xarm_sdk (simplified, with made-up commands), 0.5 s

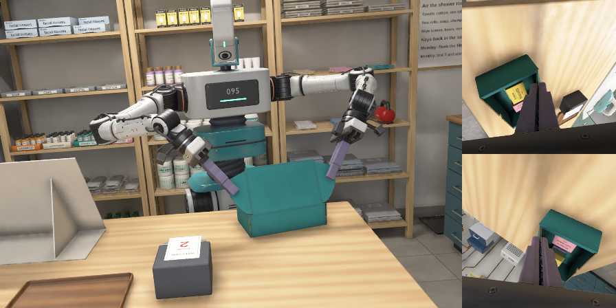R 597 -142 134, 34 58 -74, -91 2 -40, 2. L 603 148 135, 31 -59 -74, 91 -2 41, 2. Base. Camera 1659 -410 497, -94 24 -23, 26 96 -7
right.set_servo_cartesian([596.9, -142.2, 134.3, -151.3, 32.6, -75.0])
right.set_gripper_position(12)
left.set_servo_cartesian([603.1, 148.5, 134.9, 151.2, 32.4, 72.1])
left.set_gripper_position(14)
base.move(0.0, 0.0, 0.0)

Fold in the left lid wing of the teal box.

right.set_servo_cartesian([591.0, -139.6, 132.5, -155.6, 39.0, -93.4])
right.set_gripper_position(3)
left.set_servo_cartesian([597.5, 146.2, 133.8, 155.5, 39.2, 90.6])
left.set_gripper_position(2)
base.move(0.1, 0.0, 0.0)
